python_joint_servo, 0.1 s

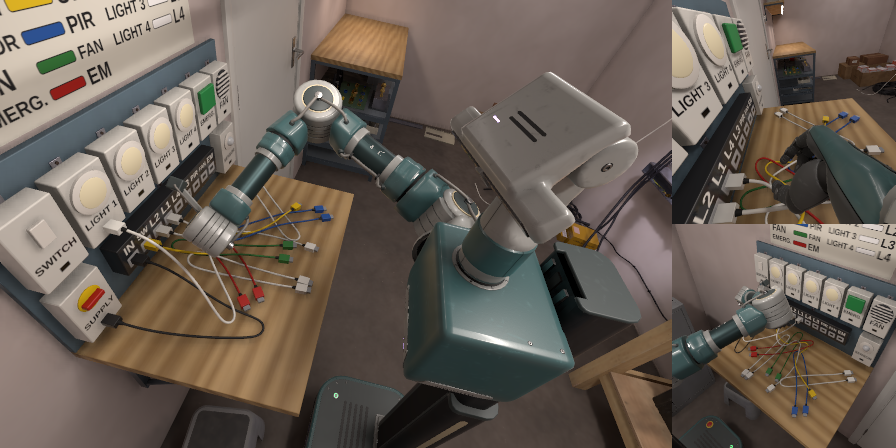R joints 108 26 -122 103 -114 105 17, 587 -179 160, 65 -20 -73, -32 -95 -2, 13, tips 13 29 123, 15 69 126, 7 44 68, -10 40 60, -22 40 53. Torso joints 701. Base. Camera 253 312 738, 3 -71 -71, -97 -19 15
arm.servo_j([1.892, 0.458, -2.122, 1.798, -1.985, 1.830, 0.296])
arm.gripper.move(0.013)
arm.move_thumb(0.013, 0.029, 0.123)
arm.move_index(0.015, 0.069, 0.126)
arm.move_middle(0.007, 0.044, 0.068)
arm.move_ring(-0.010, 0.040, 0.060)
arm.move_little(-0.022, 0.040, 0.053)
torso.move(0.701)
base.move(0.000, 0.000, 0.000)

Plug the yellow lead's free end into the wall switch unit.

arm.servo_j([1.939, 0.480, -2.181, 1.795, -1.762, 1.924, 0.508])
arm.gripper.move(0.015)
arm.move_thumb(0.014, 0.027, 0.124)
arm.move_index(0.015, 0.068, 0.125)
arm.move_middle(0.007, 0.045, 0.072)
arm.move_ring(-0.010, 0.040, 0.065)
arm.move_little(-0.021, 0.040, 0.058)
torso.move(0.700)
